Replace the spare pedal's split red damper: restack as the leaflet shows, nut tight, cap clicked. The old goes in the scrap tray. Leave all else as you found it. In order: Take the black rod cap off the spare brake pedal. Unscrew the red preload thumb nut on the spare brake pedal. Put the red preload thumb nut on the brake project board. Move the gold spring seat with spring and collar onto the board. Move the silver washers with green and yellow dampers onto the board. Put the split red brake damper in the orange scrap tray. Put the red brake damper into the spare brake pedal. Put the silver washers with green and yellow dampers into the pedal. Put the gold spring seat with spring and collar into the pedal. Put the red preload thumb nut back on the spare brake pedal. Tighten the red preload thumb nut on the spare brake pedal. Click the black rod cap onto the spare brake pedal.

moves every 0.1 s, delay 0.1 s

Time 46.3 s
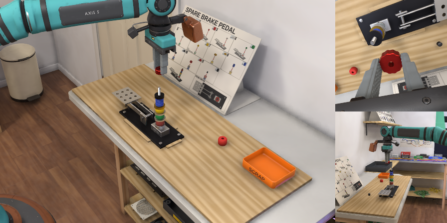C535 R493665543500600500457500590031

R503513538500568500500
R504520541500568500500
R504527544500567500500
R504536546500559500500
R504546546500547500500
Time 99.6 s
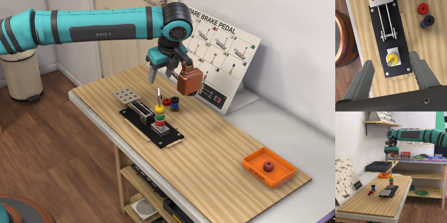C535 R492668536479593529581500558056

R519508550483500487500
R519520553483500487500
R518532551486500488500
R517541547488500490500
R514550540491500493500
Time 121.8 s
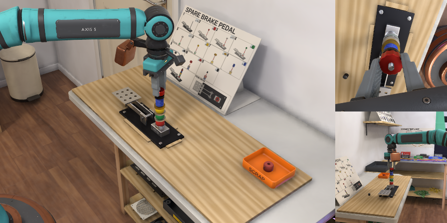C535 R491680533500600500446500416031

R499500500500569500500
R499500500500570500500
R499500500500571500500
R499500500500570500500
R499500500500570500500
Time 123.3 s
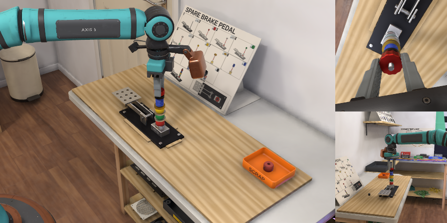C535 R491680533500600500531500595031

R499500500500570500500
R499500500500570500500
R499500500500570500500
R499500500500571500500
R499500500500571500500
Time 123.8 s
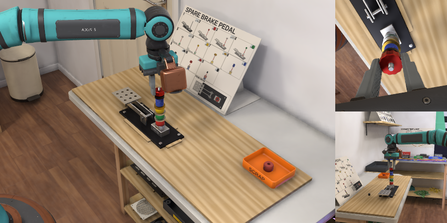C535 R491680533500600500596500528031

R499500500500571500500
R499500500500570500500
R499500500500569500500
R499500500500561500500
R499500500500551500511
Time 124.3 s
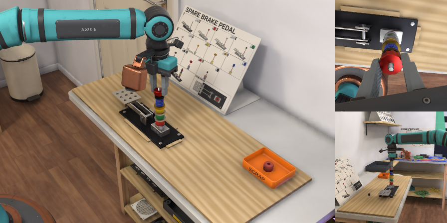C535 R491680533500600500577500436031

R499500500500533500500
hold
hold
R498498499500500500500
R498498499500487500500
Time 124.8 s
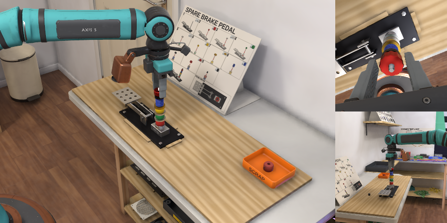C535 R492681533500600500540500408042

R498498499500472500500
R499498500500454500500
R499499500500440500500
R499499500500431500500
R498499500500427500500
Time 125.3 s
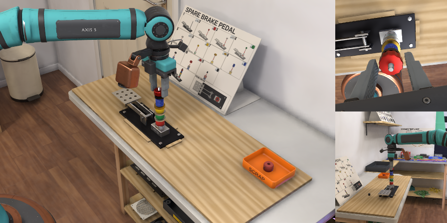C535 R491681533500600500573500432042

R498498500500426500500
R498498500500426499500
R499498500500426499500
R499499499500426499500
R499499499500426500500
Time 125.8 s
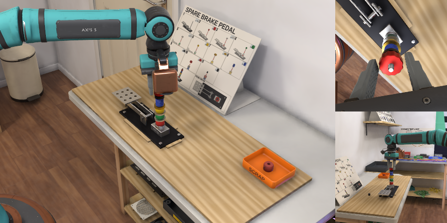C535 R491681533500600500596500527042

R499499499500426500500
R498498500500425500500
R498498500500425500500
R498498500500426500500
R499499499501426500500
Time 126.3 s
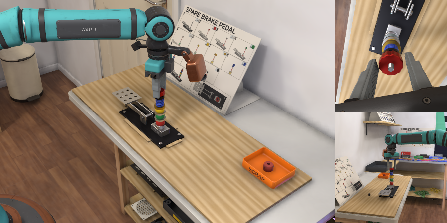C535 R491681533500600499526501596042

R499499499501426500500
R499499499501426500500
R499498500500426500500
R498498500500426500500
R498498500500425500500
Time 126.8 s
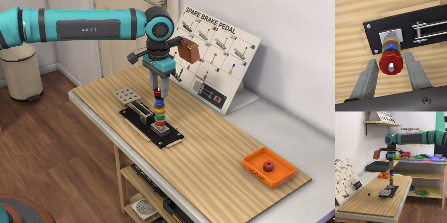C535 R491681533500600500431500572042

R498499499501425500500
R499499499501426500500
R499499499500426500500
R499498500500426500500
R499498500500426500500
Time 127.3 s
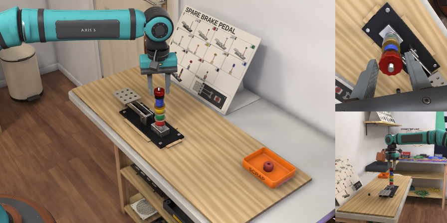C535 R491681533500600500403500478042

R499498500500426500500
R499499500499427500500
R499499500499435500500
R499499500499447500500
R499498500500465500500
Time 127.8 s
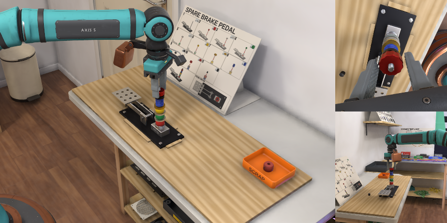C535 R491681533501600500467500406042

hold
hold
hold
R498499499
hold
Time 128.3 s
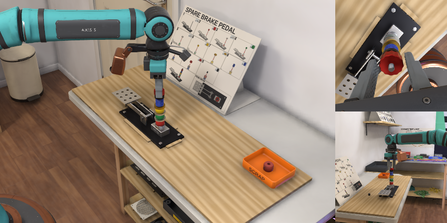C535 R492681533500600500497500400042

R498499499500500500460
R499499500500500500460
R499498500500500500462
hold
R499498500500507500500
R499498500500520500500
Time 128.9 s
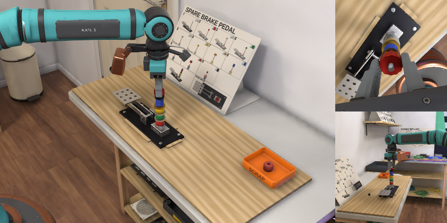C535 R491681533500600500497500400032

R499499500500537500500
R499499500500554500500
R499499500500565500500
R499499500500571500500
R498499500500573500500
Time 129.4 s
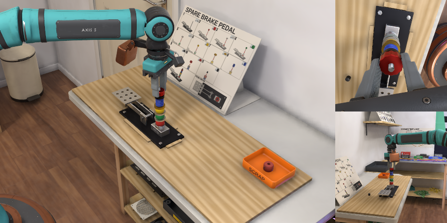C535 R492681533500600500440500420031

R498499500500574499500
R499499500500574499500
R499499500500574499500
R499499500500574499500
R499499500500575499500
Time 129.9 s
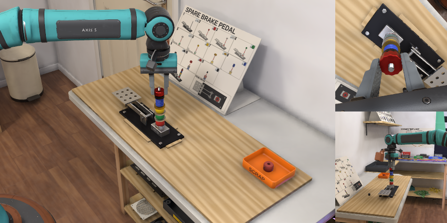C535 R491681533500600500400500510031

R499499500500575499500
R499499500500575499500
R499499500500574499500
R499499500500574499500
R499499500500574500500
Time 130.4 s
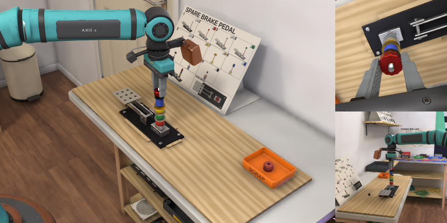C535 R491681533500600500458500591031

R499499500500574500500
R499499500500574500500
R499499500500574500500
R499499500500575500500
R499499500500575500500
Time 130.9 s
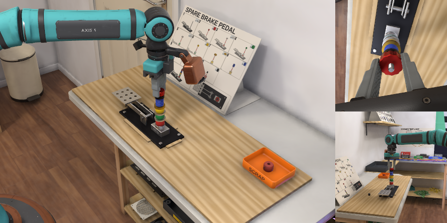C535 R491681533500600500556500583031

R499499500500575500500
R499499500500574500500
R499499500500574500500
R499499500500574500500
R499499499500574500500
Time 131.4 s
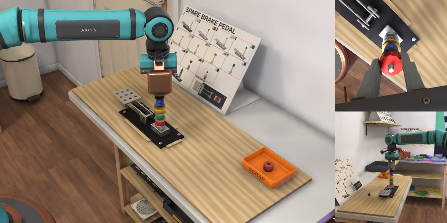C535 R491681533500600500600500495031

R499499499500574500500
R499499499500569500500
R499499500500560500500
R499499500500545500511
hold
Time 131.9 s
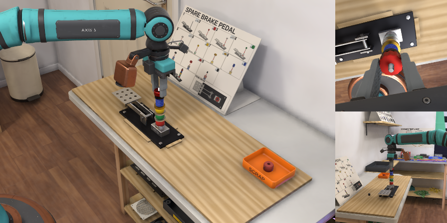C535 R491681533500600500554500416031

R498498500501512500500
R498498499
R498498499500494500500
R499499499500480500500
R499499500500463500500
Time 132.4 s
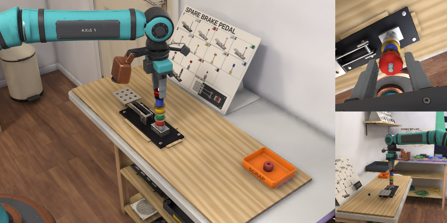C535 R491681533500600500543500410042

R499498500500446500500
R498498500500435500500
R498498500500429500500
R498499500500427499500
R499499500500426499500
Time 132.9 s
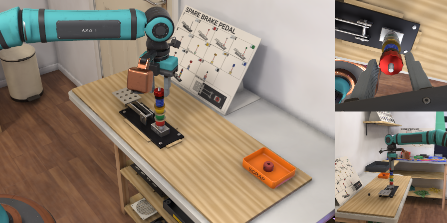C535 R491681533500600500594501466042

R499499499500425499500
R499498499500425499500
R499498499500426500500
R498498500500426499500
R498499500500426499500
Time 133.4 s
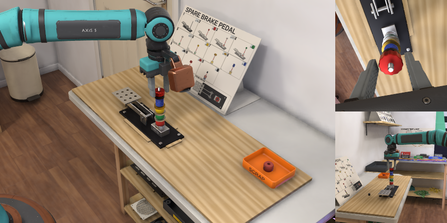C535 R492681533500600500577500563042

R498499500500426499500
R498498500500426500500
R499498500500426500500
R499498499500426500500
R499499499500425500500
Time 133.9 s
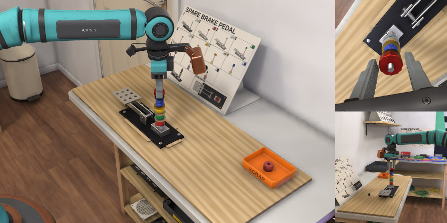C535 R491681533500600500486500599042

R499499499500425500500
R499499500500426500500
R499498500501426500500
R498498500501426500500
R498498499500426500500
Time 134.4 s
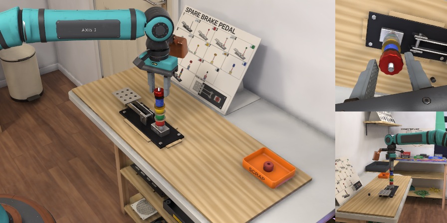C535 R492681533500600500408500538042

R498499499500426500500
R499499500500426500500
R499499500500426500500
R499498500500425500500
R499498500499425500500
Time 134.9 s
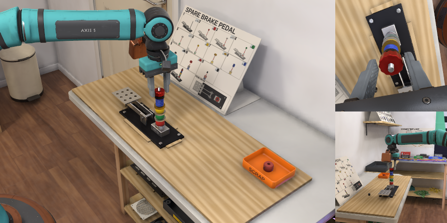C535 R491681533501600500420501441042

R499498499499431500500
R499499500499440500500
R499499500500456501500
R498499500500474500500
hold
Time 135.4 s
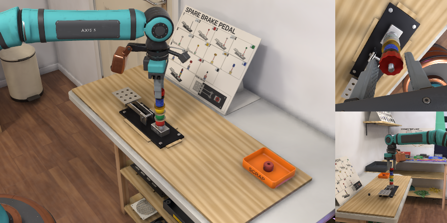C535 R492681533500600500491500400042

hold
hold
hold
R499498499500500500460
R499498499500500500460
R499498500500500500464
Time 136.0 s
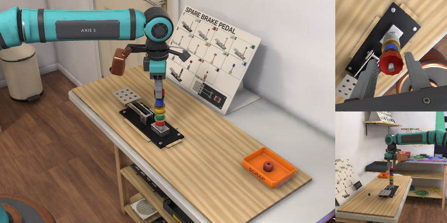C535 R491681533500600500497500400036

hold
R499498500500502500500
R499498500500513500500
R499498500500528500500
R499498500500546500500
R499498500500560500500
